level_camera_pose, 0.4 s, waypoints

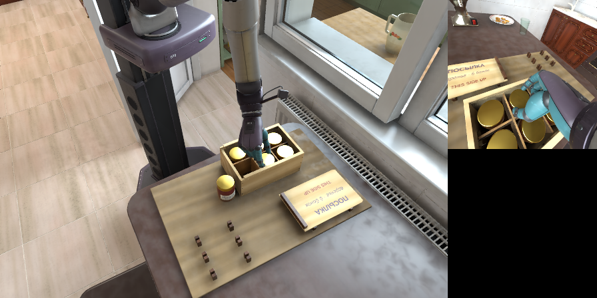R 102 724 572, 37 92 -14, -35 0 -94, 29, tips 15 16 124, 15 76 126, 6 45 62, -10 42 56, -22 41 51. Base. Camera 817, -3 76 65, 100 4 0
R525681393537592486465500406029t500500500i500500500m500500500r500500500l500500500 B500500500

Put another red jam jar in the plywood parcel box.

R525681393537592486465500406028t500499500i500501500
